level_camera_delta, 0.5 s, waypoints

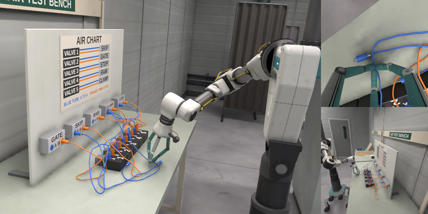R 6 583 1252, -23 95 20, -95 -17 -26, 3, tips 0 -6 201, 7 6 202, -8 3 201. Base. Camera 607, 2 26 97, 100 -7 0

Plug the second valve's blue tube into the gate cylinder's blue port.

R501472500500500500515t500521490i475483486m526486487 B500500500
